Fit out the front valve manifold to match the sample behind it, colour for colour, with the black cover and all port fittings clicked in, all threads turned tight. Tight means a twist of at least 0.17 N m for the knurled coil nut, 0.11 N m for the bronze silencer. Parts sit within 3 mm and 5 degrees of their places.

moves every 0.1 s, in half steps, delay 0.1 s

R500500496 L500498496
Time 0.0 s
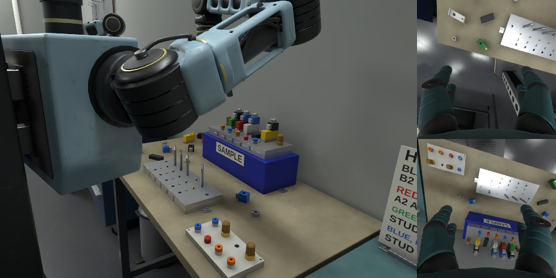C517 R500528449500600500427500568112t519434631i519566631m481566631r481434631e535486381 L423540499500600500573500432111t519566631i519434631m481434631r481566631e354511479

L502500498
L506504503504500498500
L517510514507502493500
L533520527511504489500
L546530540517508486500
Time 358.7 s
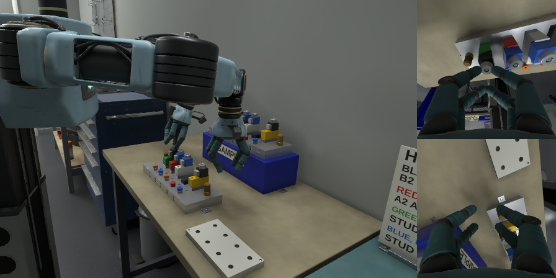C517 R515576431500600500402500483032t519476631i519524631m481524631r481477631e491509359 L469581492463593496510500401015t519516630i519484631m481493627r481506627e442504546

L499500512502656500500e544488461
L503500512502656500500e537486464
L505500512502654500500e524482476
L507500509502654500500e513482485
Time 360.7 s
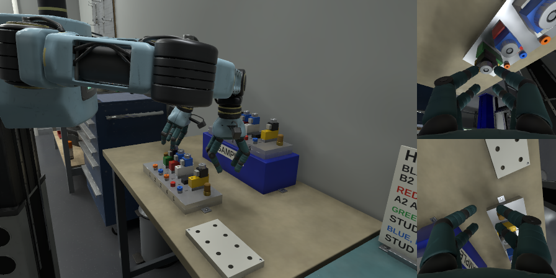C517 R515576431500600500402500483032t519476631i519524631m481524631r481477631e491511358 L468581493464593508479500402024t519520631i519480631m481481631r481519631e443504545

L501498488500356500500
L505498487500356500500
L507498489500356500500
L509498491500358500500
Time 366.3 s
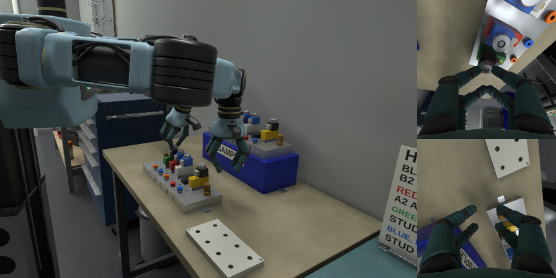C517 R515576431500600500402500482032t519476631i519524631m481524631r481477631e491511358 L469581495470593523437499422014t519515630i519484631m481495627r481506627e446503542

L508500503502588500500t500478489i500537477m500522485r500477485
L506506503502592500500t501483491i500529482m500522486r500478486
L506506501500588500500i500527483m500521486
L504506502500564500500t500484492i500526484m500520487r500480487
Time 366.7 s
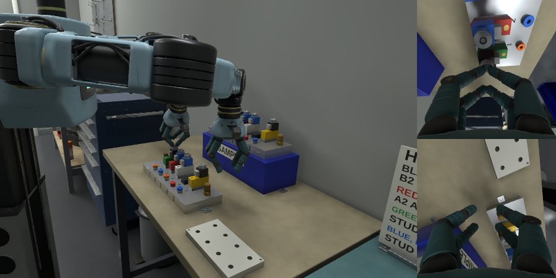C517 R514576431500600500402500482032t519476631i519524631m481524631r481477631e491510359 L471581496486593535408500462003t519510628i519490629m481495627r481505627e448501541

hold
Lt500485493i500525485m500519489r500481489
hold
Lm500518489r500482489
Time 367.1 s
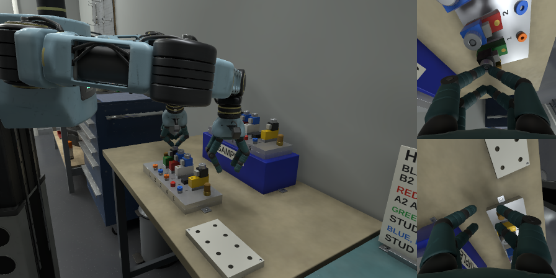C517 R515576431500600500402500482032t519476631i519524631m481524631r481477631e491511359 L471581496494593537402500482004t519510628i519490629m481495627r481506627e448500541

Lt500486493i500524486
L500506498500512502500t500486494m500517490r500483490
L502506498500530502500i500523487
L504506498500546500500
L504506498500554500500e498490500
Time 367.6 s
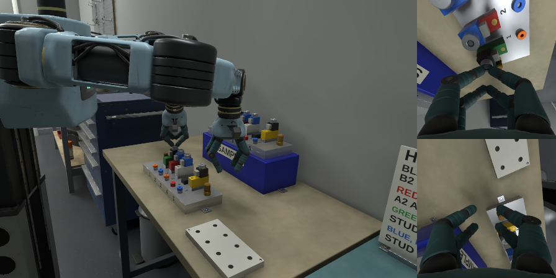C517 R515576431500600500402500482032t519476631i519524631m481524631r481477631e491511359 L472581496498593537400500495004t519510628i519490629m481495627r481506627e447500541

L502506498500546500500
L502506498502530500500
Lt499487494i500523487m500516491r500484491
hold
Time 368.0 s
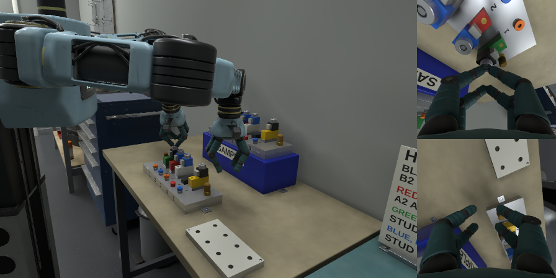C517 R515576431500600500402500483032t519476631i519524631m481524631r481477631e491510359 L473581496505593537401500514004t520510628i519490630m481495627r481506627e447498542

hold
Lt499488494i500522487m500515491r500485491
L498504498t499493497i500515492m500508495r500491495
Lt499503501i500500499m500494501r500505501
L498502500t499510503i500491502m500485504r500514504
L493494511496498500500t499519503i500481502m500478504r500521504
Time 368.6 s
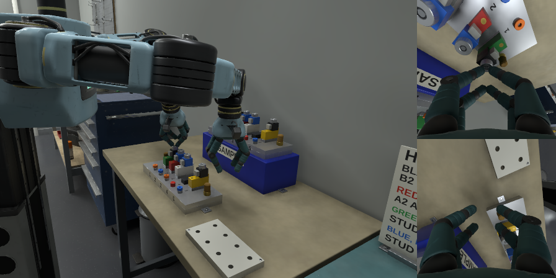C517 R515576431500600500402500483032t519476631i519524631m481524631r481477631e491510359 L473581496506593537401500515006t519512628i519489629m481490628r481510628e447498541

L485482530492494499500t500521503i500478502
L470470563482486498500t500513501i500483501r500511501
L457464595474478499500t500502500i500495500
L444474624466470497500i500501500
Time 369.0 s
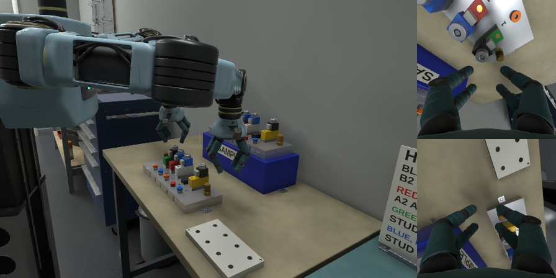C517 R515576431500600500402500482032t519476631i519524631m481524631r481477631e491510358 L469577505504596529400502508046t519531631i519469631m481473631r481527631e432497552

L437488639462466498500t500497500
L435500637462466500500
L442504624466468501500
L455504595476476504500i500501500
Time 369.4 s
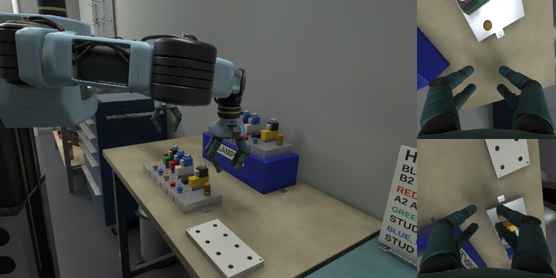C517 R514576431500600500402500482032t519476631i519524631m481524631r481477631e491510358 L459576527502600507401503489041t519528631i519471631m481472631r481528631e392508560

L470502565484482504500
L483502534
hold
hold
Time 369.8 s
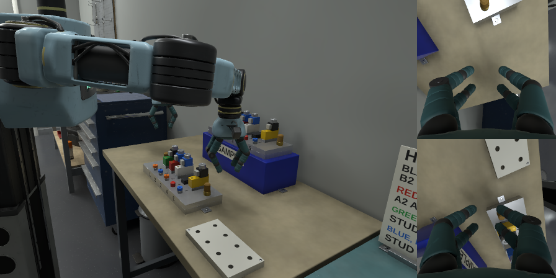C517 R515576431500600500402500483032t519476631i519524631m481524631r481477631e491510359 L455576535500600500402500481040t519528631i519472631m481472631r481528631e382511558

hold
hold
L498498498
hold
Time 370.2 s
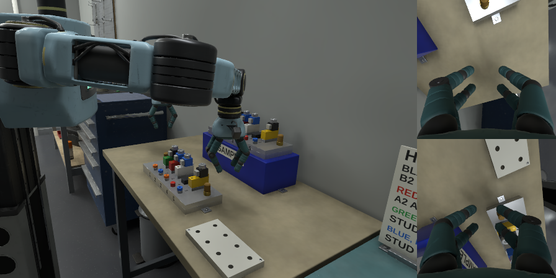C517 R515576431500600500402500482032t519476631i519524631m481524631r481477631e491510359 L455576535500600500402500481040t519528631i519472631m481472631r481528631e382511558

hold
hold
hold
hold
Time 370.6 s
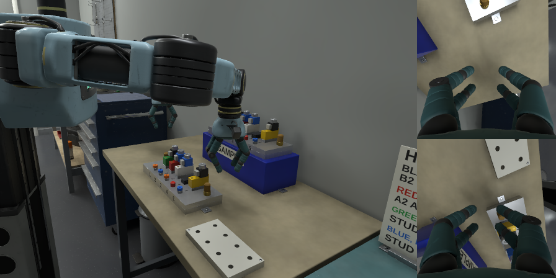C517 R515576431500600500402500482032t519476631i519524631m481524631r481477631e491510359 L455576535500600500402500481040t519528631i519472631m481472631r481528631e382511558

done
